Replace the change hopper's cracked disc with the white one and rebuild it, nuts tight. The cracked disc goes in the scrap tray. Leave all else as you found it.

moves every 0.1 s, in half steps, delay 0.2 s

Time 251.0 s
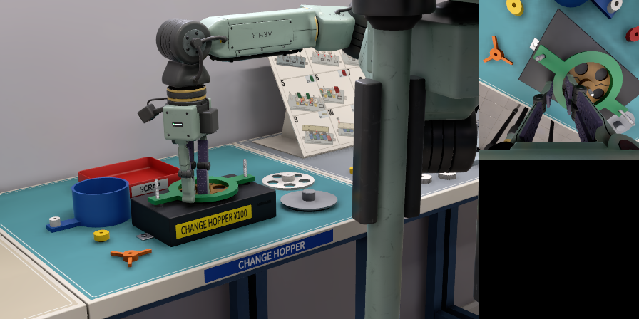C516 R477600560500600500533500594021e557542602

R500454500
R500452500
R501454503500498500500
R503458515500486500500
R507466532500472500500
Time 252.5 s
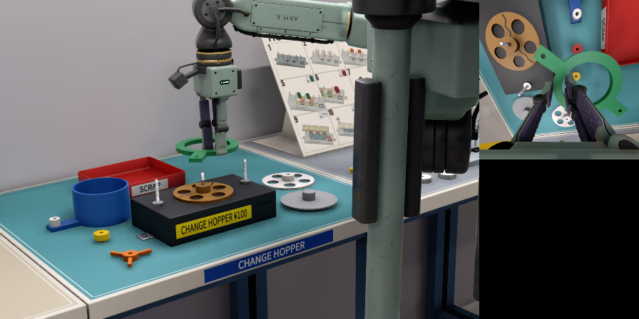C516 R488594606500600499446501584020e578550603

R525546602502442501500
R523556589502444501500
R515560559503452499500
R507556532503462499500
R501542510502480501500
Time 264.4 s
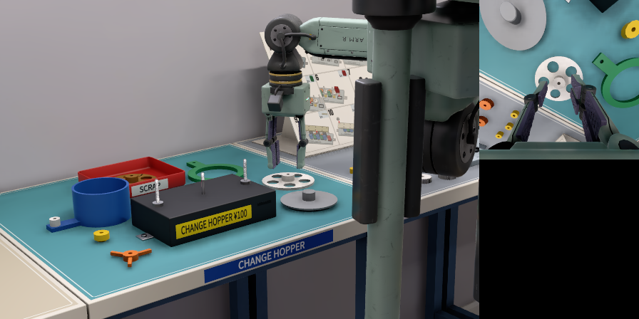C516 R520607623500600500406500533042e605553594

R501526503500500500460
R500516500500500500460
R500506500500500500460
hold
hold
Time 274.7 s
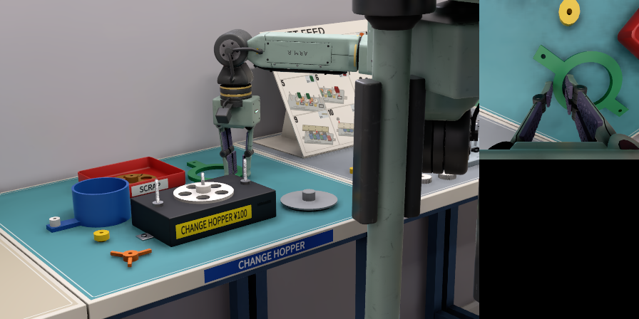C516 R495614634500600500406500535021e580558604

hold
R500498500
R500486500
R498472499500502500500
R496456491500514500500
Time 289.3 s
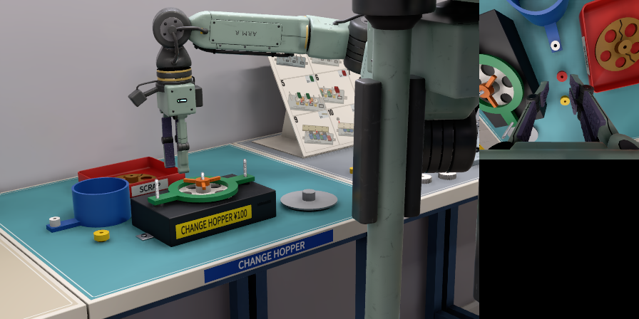C516 R468602602501600499464501593037e558551604

R500504500502500501500
hold
hold
R498514499
R498526499
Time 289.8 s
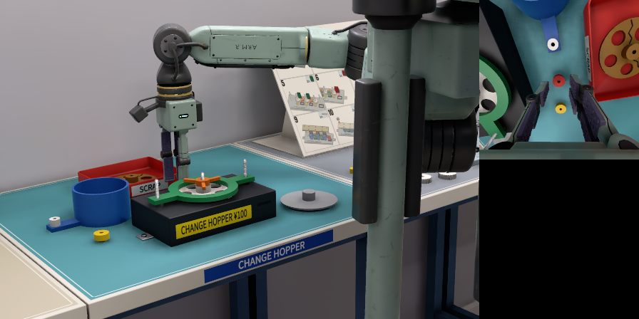C516 R468607603500600500460500591037e558553605

R498534499
R500532500500500500463
R500520500
hold
hold
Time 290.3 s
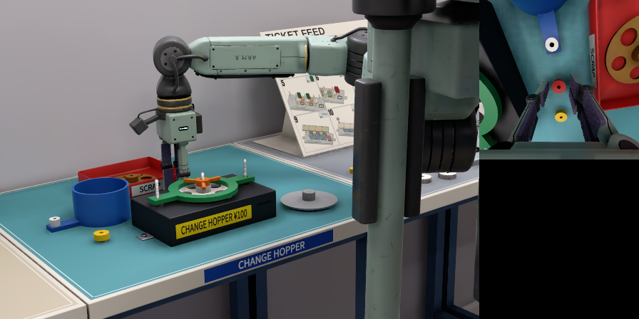C516 R468614603500600500460500591036e558557605

hold
hold
hold
hold
hold
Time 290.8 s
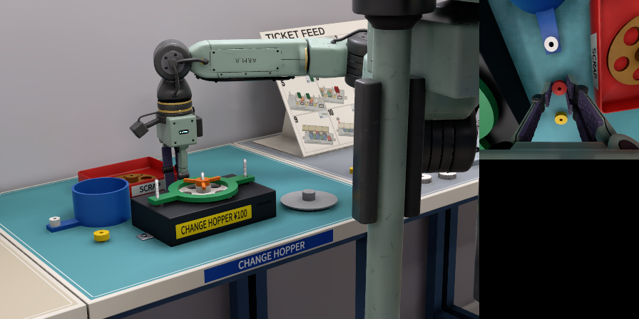C516 R468614603500600500460500592024e558557605

hold
hold
R500490500
R500480500500496500500
R501470498500474500500
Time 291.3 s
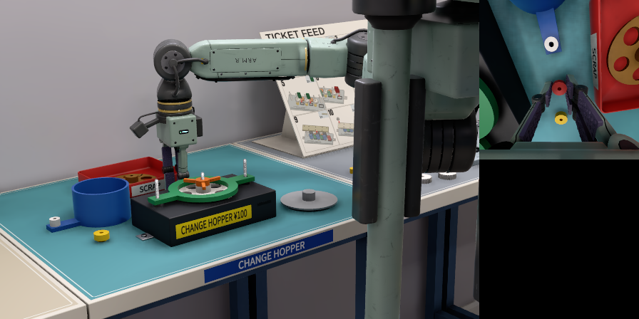C516 R468614603500600500460500592023e558556605

R503460495500446500500
R505446487500420500500
R509438475500402500500
R517436459500394500500
R522440446501392498500e511464493
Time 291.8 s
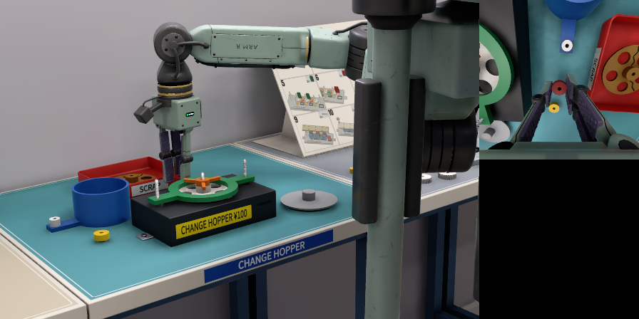C516 R468603601499600500422500563023e559552604

R525448436501392498500e516464493
R529458429499394497500e512478495
R530470427499394497500e511472493
R529480429498392499500e507484495
R525494441498392499500e502506501
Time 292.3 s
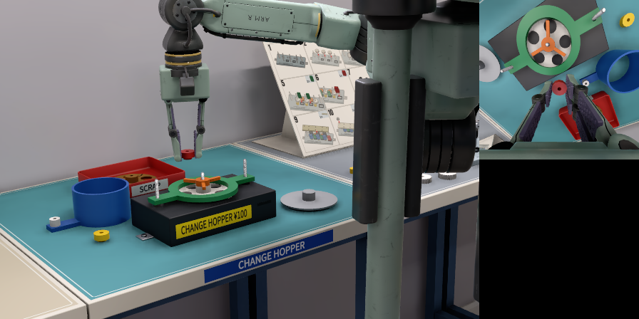C516 R475589584500600501405500467023e562544603

R520510454498396499500e504502500
R511522472498412499500e502508501
R504522489498430499500e497522505
R499514497498460499500
R498504499
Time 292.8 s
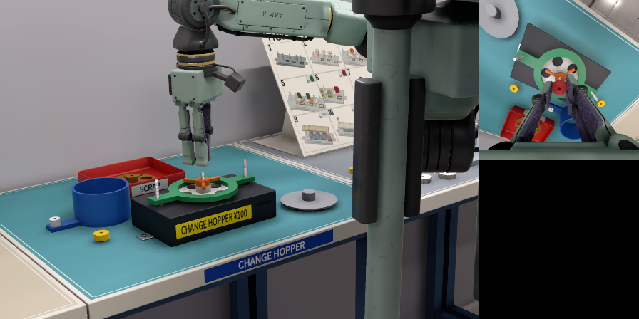C516 R480590572500600500468500405023e564546603

hold
hold
R502504501500470500500
R503508502500442500500
R501510503502442501500
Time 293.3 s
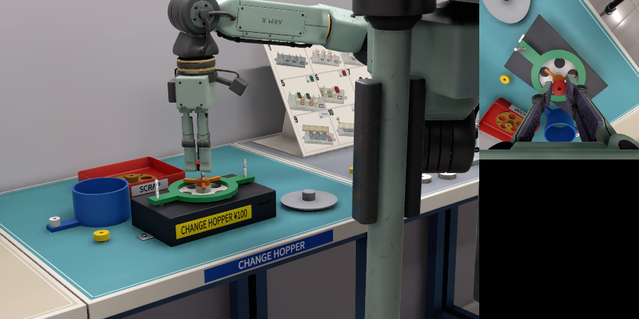C516 R480591572500600500482500402023e563548604

R502510501502456501500
R500508500501476498500
R500508500
R500508500500498500500
R500508500499508502500
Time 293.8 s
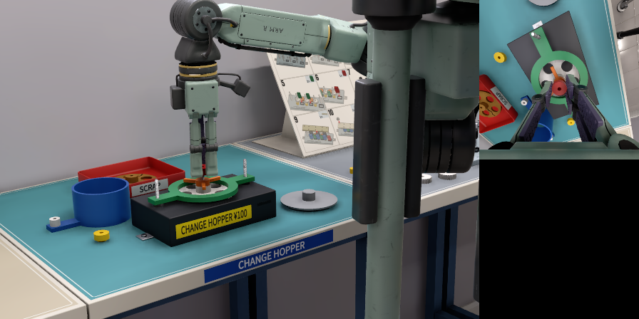C516 R481593572500600500521500402023e562553605

R500506500500550500500
R500506500500594500500
R500506500500616500500
R500506500502622501500
R500506500502620501500
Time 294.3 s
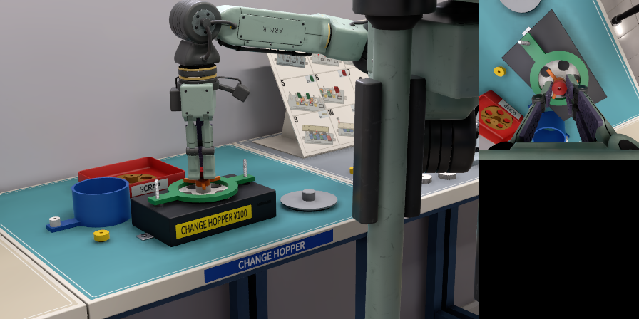C516 R481594572500600500476500403023e564548604

R500506500500618500500
R500506500500622500500
R500506500500620500500e506470490
R499506502500622500500e503484495
R499506502500620500500e500500500
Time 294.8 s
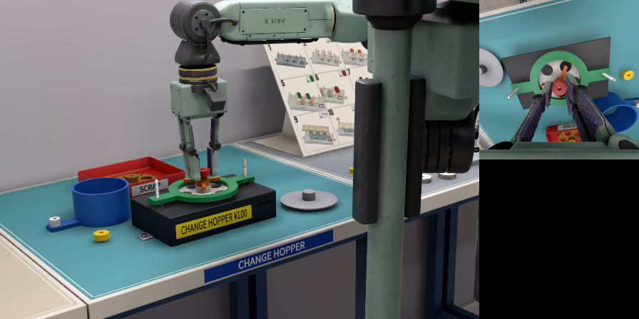C516 R481594572500600500402500479023e566538601

R499506502500622500500e500500500
R499506502502620501500e499504502
R499506502502620501500e502500501
R499506502500622500500e502502501
R499506502502624501500e503498499
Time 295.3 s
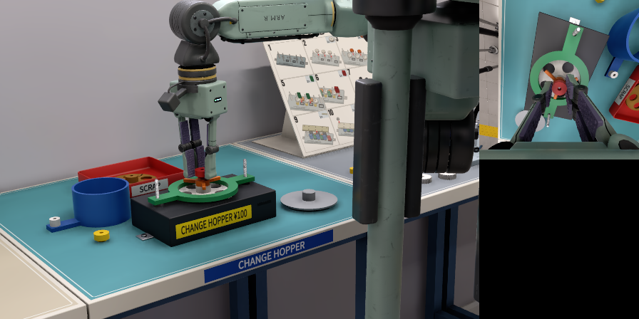C516 R481594572500600500437500578023e566538601

R499506502502620501500e502502501
R501506503502618501500e503498499
R501506503502622501500e502500501
R501506503500622500500e503498499
R501506503500622500500e500502500
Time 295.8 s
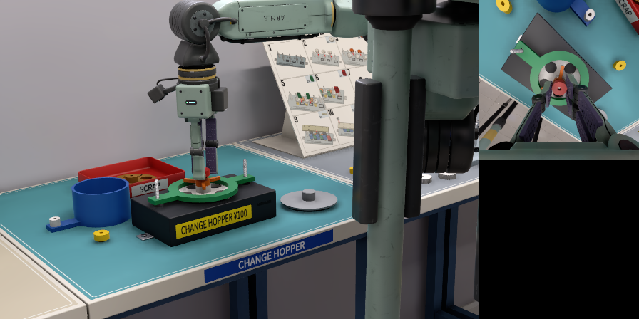C516 R480594572500600500543500590023e566537600

R502506501502622501500e500502500
R502506501500622500500e500510504
R502506501500620500500e503498499
R502506501500620500500e501498498
R502506501500622500500e503498499
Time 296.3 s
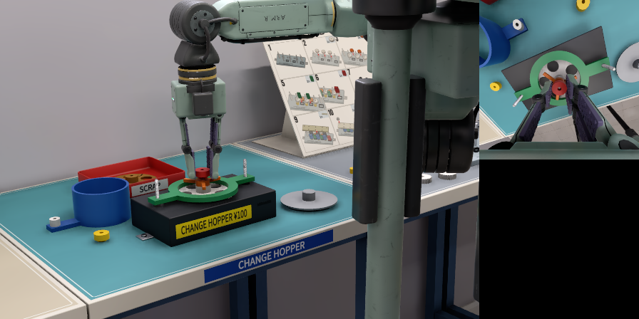C516 R480594572500600500600500501023e566537600

R502506501500614500500
R502506501500572500500
R500506500500528500500
hold
R500504500500502500500
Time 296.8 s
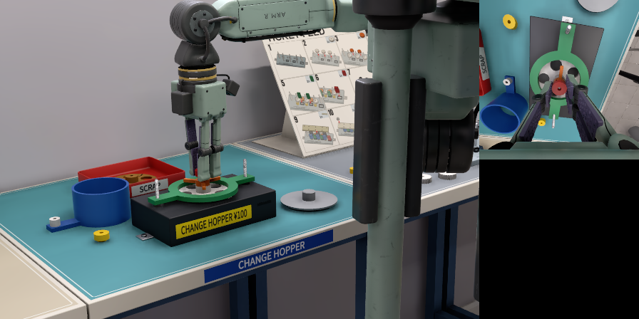C516 R481595572500600500566500424023e567534599

R500504500500502500510
R502504501500502500508
hold
R500502500
R500500500500492500500
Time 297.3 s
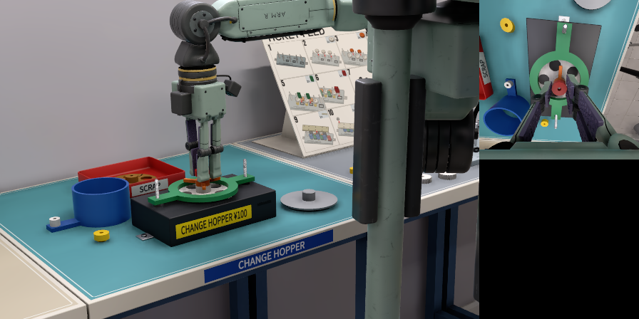C516 R481595572500600500564500423031e567534599

R500500500500450500500
R500498500500404500500e493544517
R498500499500386500500
R498500499500380500500
R500500500500380500500
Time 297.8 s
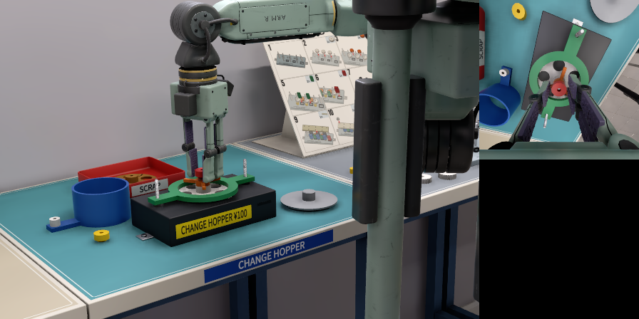C516 R481595572500600500592500461031e566541602

R500500500500382500500
R500500500500382500500e495516504
R500500500500382500500e495510501
R500500500500380500500e497504501
R500502500500382500500e498498499
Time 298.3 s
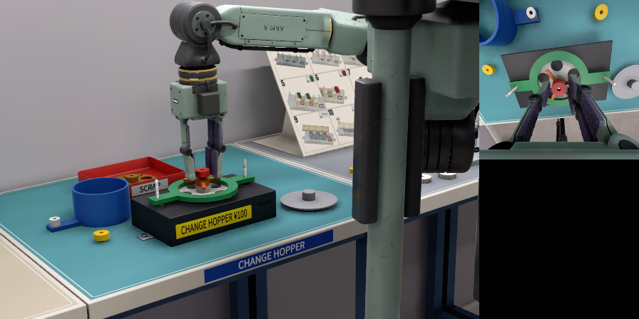C516 R481595572500600500575500567031e564548604

R500500500500380500500e496502500
R501500498500382500500e501494498
R500500500500382500500
R500500500500378500500e501494498
R500500500500380500500
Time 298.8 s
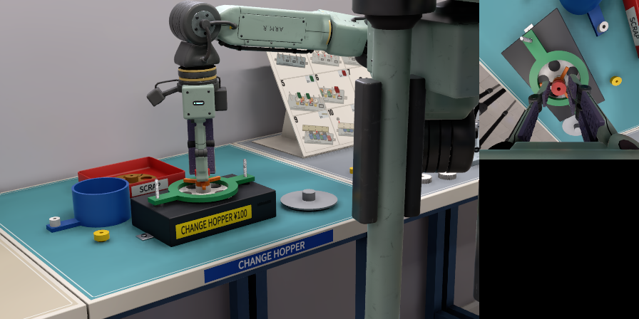C516 R481595572500600500473500596031e564549604

R500500500500380500500e501494498
R500500500500380500500e501494498
R500500500500380500500e500500500
R500500500500380500500e500500500
R500500500500382500500
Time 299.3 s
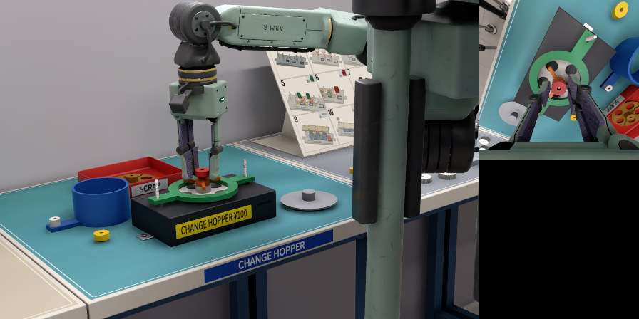C516 R481595572500600500401500516031e564548604

R500500500500378500500e501494498
R500502500500390500468
R500500500500432500500
R500500500500474500500
hold
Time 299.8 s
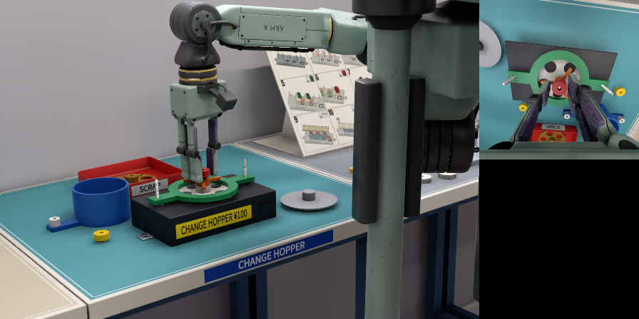C516 R481595572500600500436500423030e564549604

hold
hold
hold
hold
R500500500500508500500
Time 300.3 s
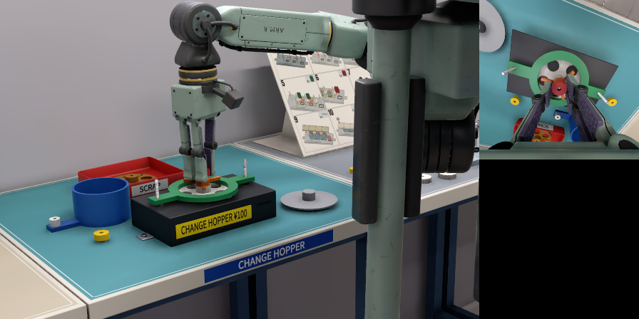C516 R481595572500600500440500420023e564550604

R500500500500550500500
R500500500500594500500e508462491
R500500500500616500500
R500500500500618500500
R500500500500620500500
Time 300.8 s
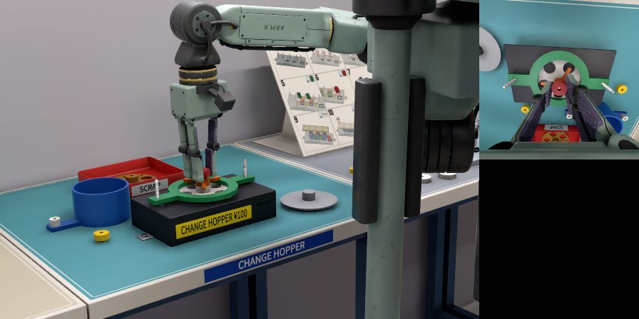C516 R481595572500600500410500456023e565543602

R500500500500622500500e502478492
R499500502500618500500e500488496
R499500502500618500500e500502500
R499500502500618500500e501496498
R499500502500620500500e499504502
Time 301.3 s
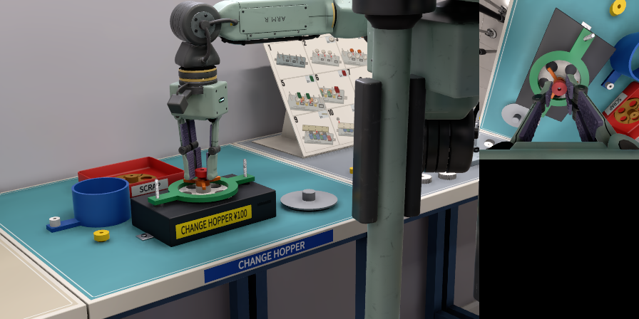C516 R481595572500600500422500562023e566538600

R499500502500622500500e500500500
R499500502500620500500e501506503
R499500502500620500500e500498500
R499500502500620500500e501504503
R501500503500620500500e503498499
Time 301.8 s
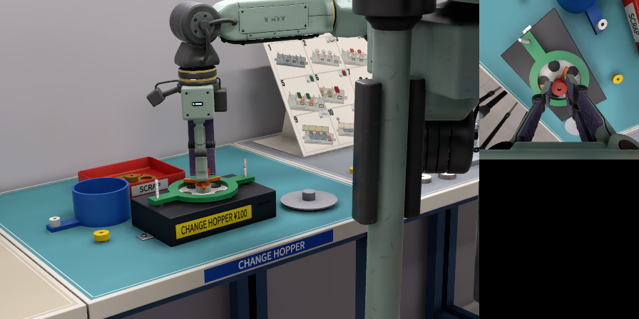C516 R481595572500600500510500599023e566538600

R502500501500622500500e502504501
R502500501502620501500e503498499
R502500501502622501500e502502501
R502500501502620501500e504494498
R502500501500620500500e502502501
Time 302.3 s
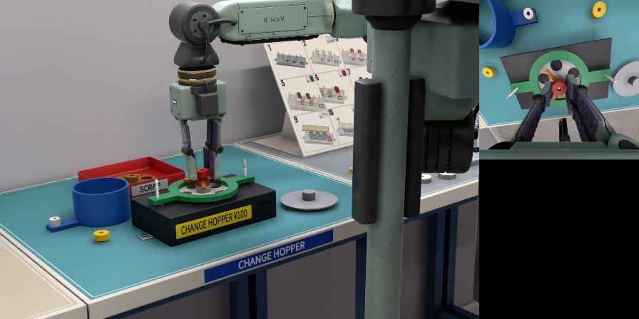C516 R480595572500600500597500523023e566538601

R502500501500620500500e504492498
R500500500502610501500
R500500500502572501500
hold
hold
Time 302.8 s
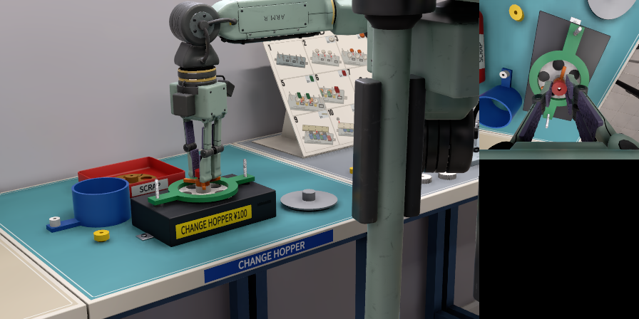C516 R481595572500600500568500427023e567533599

hold
R500500500502500501510
R500500500502500501509
hold
R500500500500500500500
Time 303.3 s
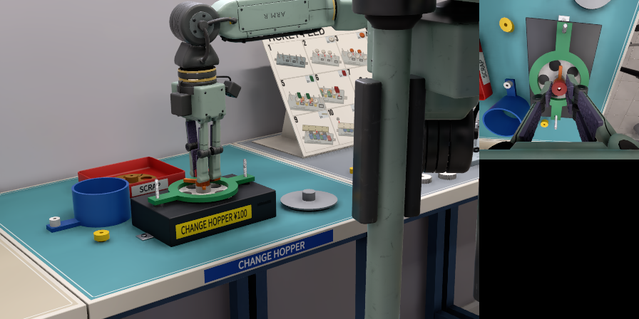C516 R481595572500600500565500424027e567533599

R500500500500474500500
R500500500500426500500
R500500500500392500500e495546518
R500500500500384500500
R500500500500382500500
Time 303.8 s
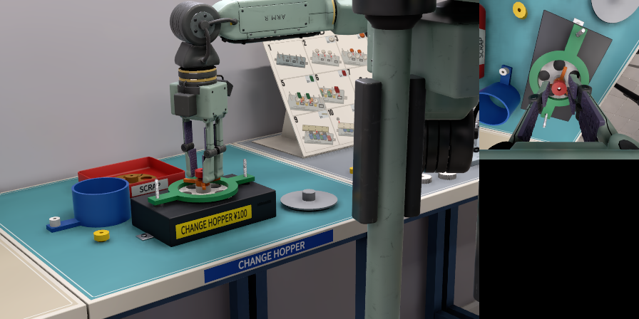C516 R481595572500600500593500462032e566539601

R500500500500382500500
R500500500501382498500e487542511
R500502500501380498500e493520505
R500502500500382500500e497504501
R500500500500380500500e500500500
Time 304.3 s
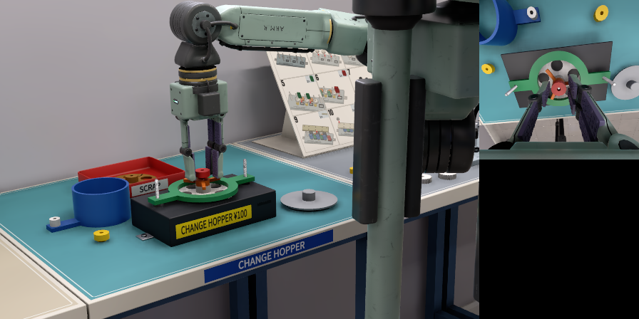C516 R481595572500600500575500566032e564548604

R500500500500380500500e500500500
R500500500500378500500e497506501
R500498500500382500500e501494498
R500500500500382500500
R500500500500382500500e501494498
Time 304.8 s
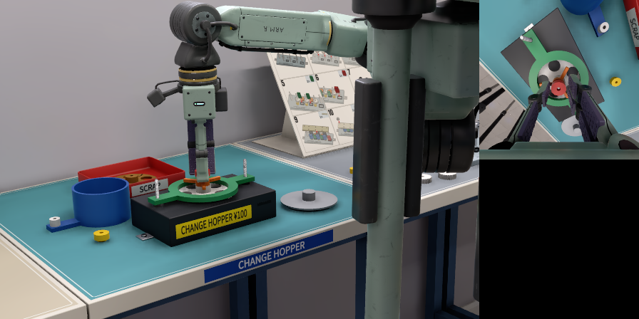C516 R481595572500600500472500596032e564548604

R500502500500380500500e503496499
R500500500501380498500e500496500
R500500500501380498500e498496499
R500500500500380500500e497506501
R500500500500380500500e503498499
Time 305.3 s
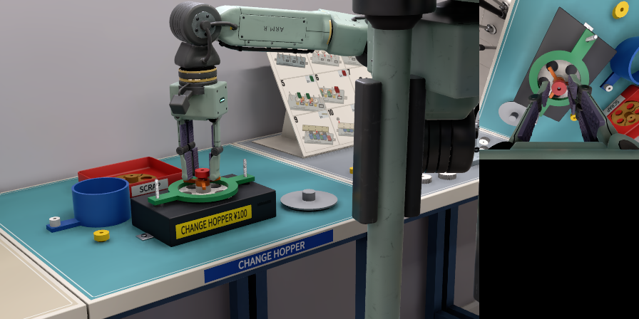C516 R481595572500600500401500517032e564548604

R500500500500378500500
R500500500500380500500e501494498
R500500500500406500468
R500500500500454500500e501492498
hold
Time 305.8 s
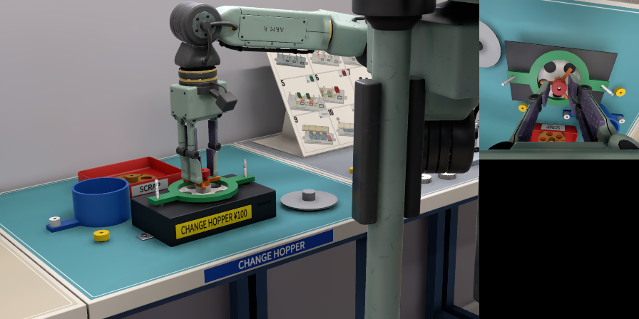C516 R481595572500600500436500423031e564548604

R500500500
hold
hold
hold
hold
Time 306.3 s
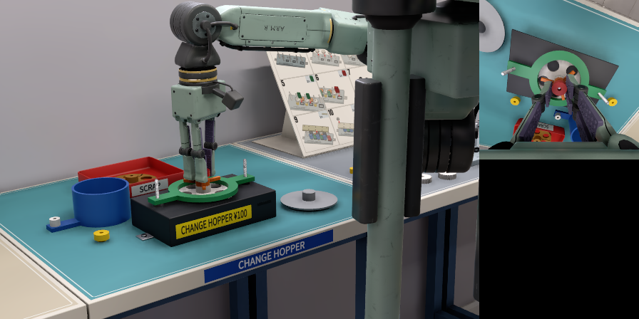C516 R481595572500600500440500420024e564547603

R500500500500526500500
R500500500500574500500
R500500500500606500500
R500500500500618500500
R500500500500620500500
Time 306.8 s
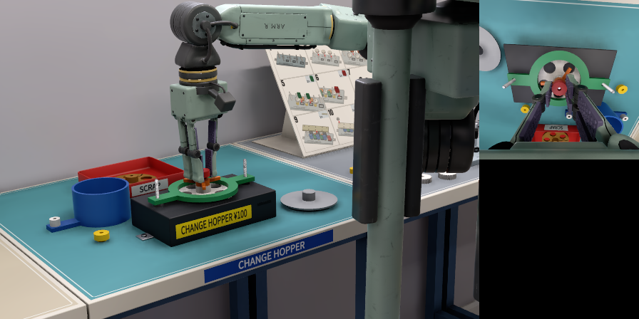C516 R481595572500600500410500456023e565543602

R500500500500618500500e501484494
R500500500500620500500e500490496
R500500500500622500500e497502501
R500500500500620500500e500498500
R499500502500618500500e499504502
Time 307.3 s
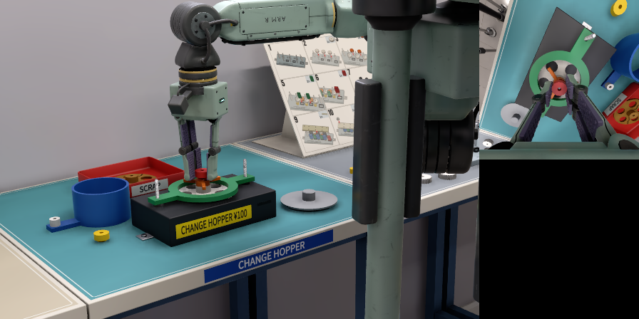C516 R481595572500600500422500562023e566538600

R499500502500622500500e501494498
R499500502500620500500e499504502
R499500502500618500500e501496498
R499500502500618500500e502502501
R499500502502620501500e502502501
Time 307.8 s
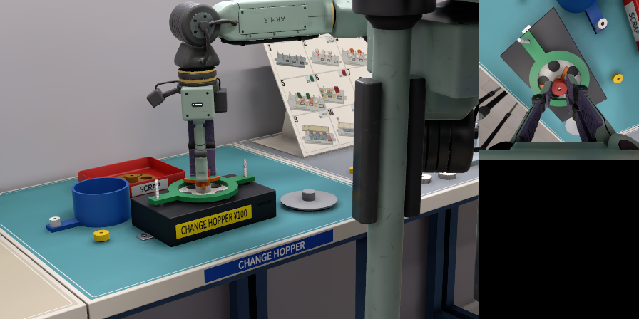C516 R481595572500600500522500598023e566537600

R499500502502620501500e501506503
R501500503501622503500e503498499
R501500503502620501500e502502501
R502500501502620501500e503496499
R502500501500620500500e503498499
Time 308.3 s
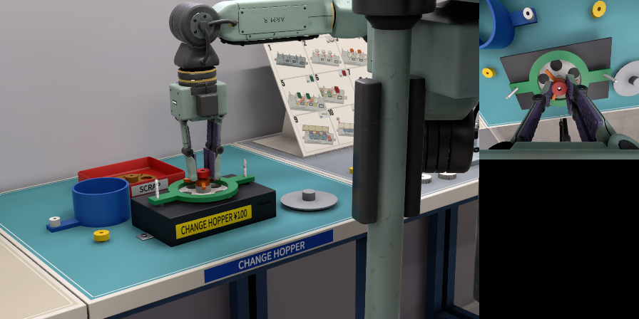C516 R481595572500600500597500523023e566538601

R502500501500620500500e506484494
R502500501502618501500
R502500501502594501500e506466485
R502500501502544501500
hold
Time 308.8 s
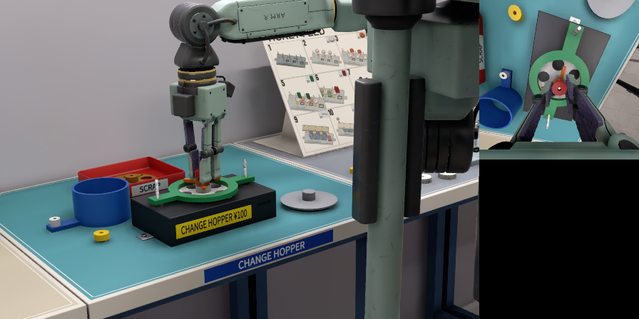C516 R480595572500600500568500427023e567533598

hold
R502500501500500500510
R502500501500500500509
hold
hold
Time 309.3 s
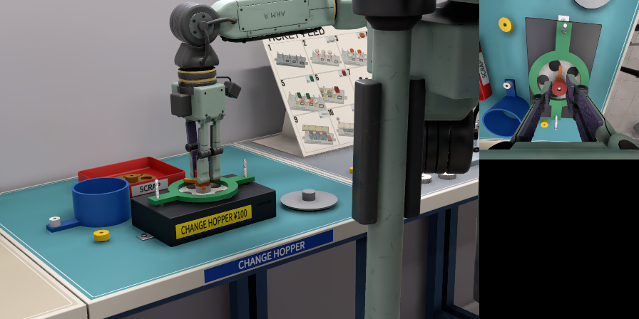C516 R481595572500600499564499423030e567532598

R498500499502492501500
R500500500502450501500
R500500500500404500500
R500500500498386499500
R500500500500380500500e490550517
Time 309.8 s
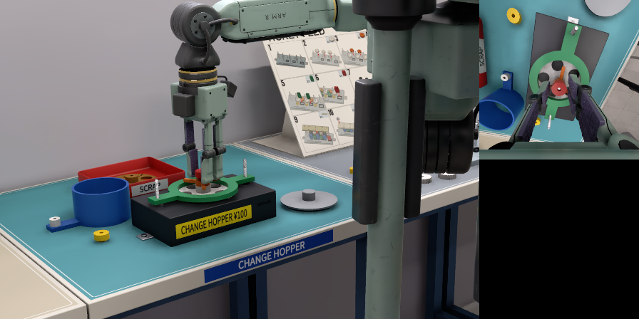C516 R481595572500600500587500451032e567536600

R500500500500382500500
R500500500501380498500
R498500499501380498500
R500500500500380500500e495516504
R500500500500380500500e501508503
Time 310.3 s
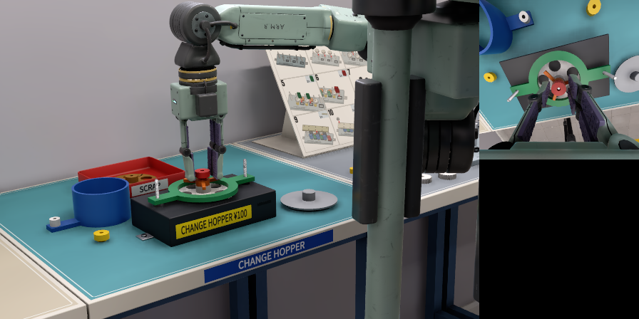C516 R481595572500600500582500558032e564547603

R500500500500380500500e499508502
R500502500500380500500e500502500
R500500500500382500500
R501500498500380500500e501492498
R500502500500380500500
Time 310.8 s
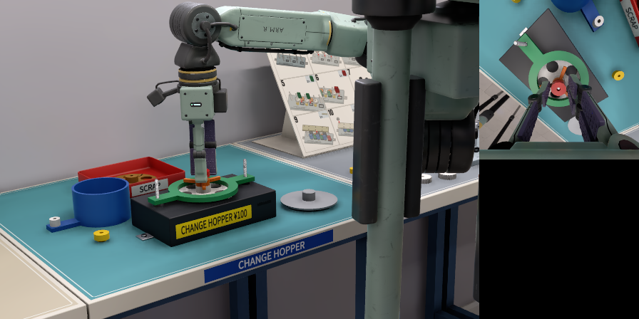C516 R481595572500600500484500599032e564550604

R500500500500380500500e501494498
R500500500500380500500e499494497
R500498500501382498500e500496500
R500500500500382500500e500500500
R500500500500380500500e497506501
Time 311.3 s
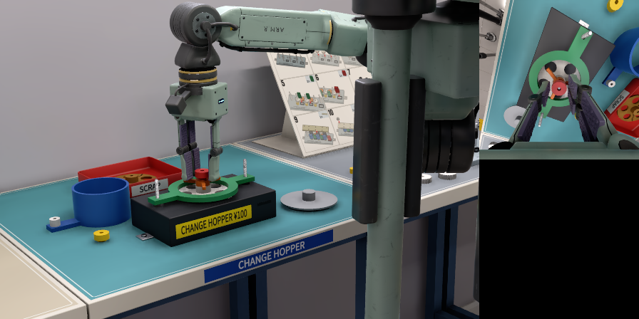C516 R481595572500600500404500528032e564548604

R500500500500382500500e501496498
R500500500500380500500
R500500500500388500468e497506501
R500500500500432500500
R499500502501474498500
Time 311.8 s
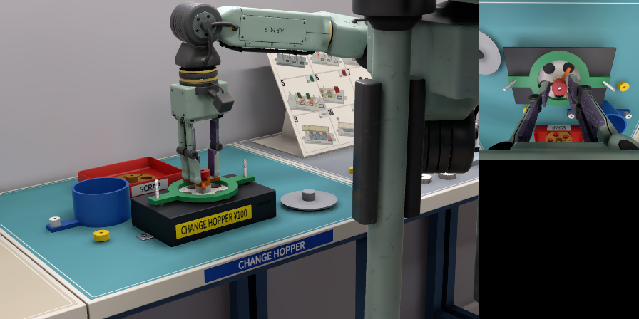C516 R481595572500600500431500427032e564550604

hold
hold
hold
hold
hold
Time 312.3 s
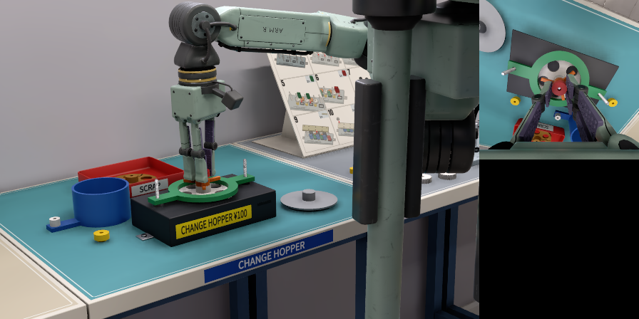C516 R481595572500600500440500420024e563549604

R500500500500508500500
R500500500500550500500
R500500500502596501500
R500500500502616501500
R500500500502618501500e512452486
